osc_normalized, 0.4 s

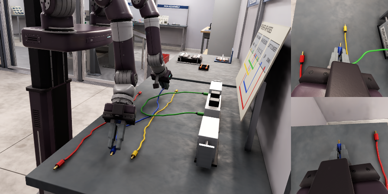R 420 -458 66, 13 -68 -72, -98 -18 -1, 13. L 425 194 68, 13 66 -74, 98 -20 -1, 13. Base. Camera 674 -1047 449, -26 91 -34, 95 30 6

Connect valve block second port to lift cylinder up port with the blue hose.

[0.277, 0.304, 0.135, 0.001, -0.002, 0.454, 1.00, 0.274, -0.207, 0.140, 0.002, -0.003, -0.446, 1.00, 0.000, 0.000, 0.000]
